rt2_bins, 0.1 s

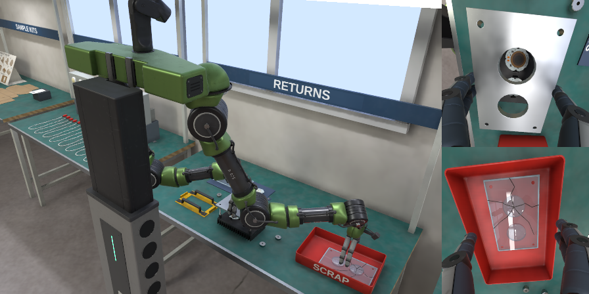R 457 -610 872, -1 0 -100, -100 -6 1, 126, tips 0 -75 146, 12 74 146, -12 74 146. L 393 -130 891, -1 0 -100, 100 1 -1, 121, tips 0 69 146, 12 -69 147, -12 -69 147. Base. Camera -677 -916 1862, 68 58 -45, 65 -76 0

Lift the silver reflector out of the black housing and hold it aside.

0 128 128 128 128 128 128 0 128 128 128 128 128 128 128 128 128 128 128 128 128 128 128 40 128 128 128 128 128 128 128 128 128 128 128 128
